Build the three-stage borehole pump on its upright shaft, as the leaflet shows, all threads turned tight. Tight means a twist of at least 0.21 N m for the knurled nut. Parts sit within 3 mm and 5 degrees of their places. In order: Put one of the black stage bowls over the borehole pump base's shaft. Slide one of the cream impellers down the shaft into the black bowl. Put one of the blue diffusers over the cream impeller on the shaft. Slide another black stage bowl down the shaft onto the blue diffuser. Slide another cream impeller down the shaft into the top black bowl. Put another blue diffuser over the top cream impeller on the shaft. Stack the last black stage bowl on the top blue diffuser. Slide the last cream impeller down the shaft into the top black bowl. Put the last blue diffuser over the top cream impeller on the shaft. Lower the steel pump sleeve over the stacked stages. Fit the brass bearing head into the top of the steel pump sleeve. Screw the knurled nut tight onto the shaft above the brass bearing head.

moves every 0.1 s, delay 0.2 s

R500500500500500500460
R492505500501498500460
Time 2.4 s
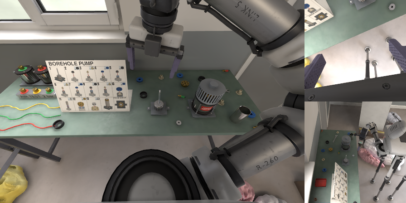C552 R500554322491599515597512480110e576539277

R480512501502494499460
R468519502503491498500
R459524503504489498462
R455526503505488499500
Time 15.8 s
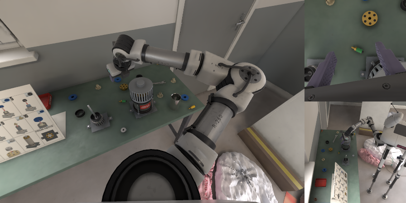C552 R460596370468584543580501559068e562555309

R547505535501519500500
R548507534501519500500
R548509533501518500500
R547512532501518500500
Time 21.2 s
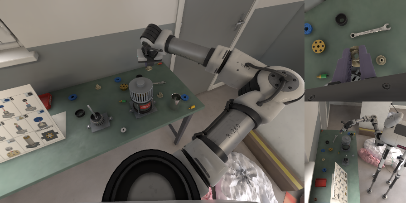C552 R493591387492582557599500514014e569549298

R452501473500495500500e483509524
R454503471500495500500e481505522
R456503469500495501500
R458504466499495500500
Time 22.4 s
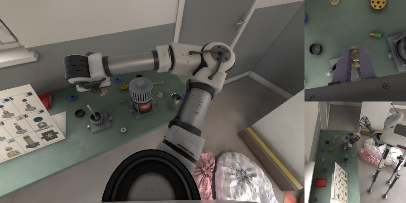C552 R440595343480582554594500535014e541546322

R480507468500496500500e469515518
R487505480e479508510
R495502491
hold
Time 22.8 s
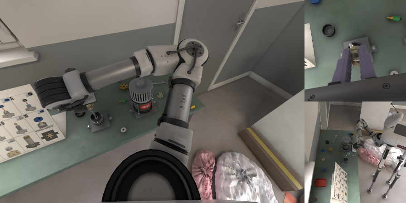C552 R429599326477582552591500541014e527548329

hold
hold
hold
R496501511
R492502520
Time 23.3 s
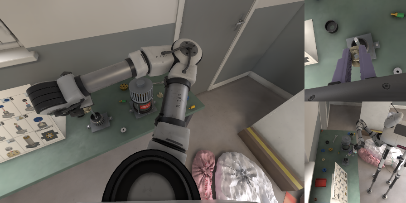C552 R428599323477582552591500542014e524548330

R491503520
R493504515
R496506509
R498508505
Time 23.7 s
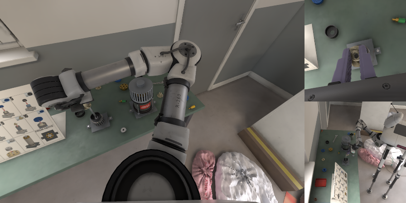C552 R425600330477582552591500541014e524549330

R499505502
hold
hold
hold
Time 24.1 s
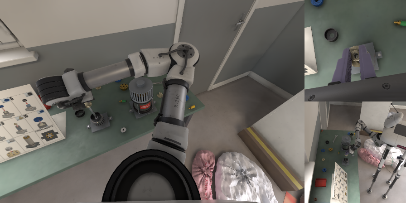C552 R424603332476582552591500542014e523551331

R500501500
R500503499
R500504499
R500505500
R500506500
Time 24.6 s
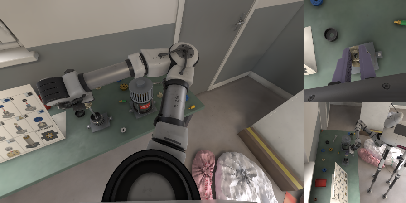C552 R424604332477582552591500541014e523551331

R500505500
hold
hold
R500501500
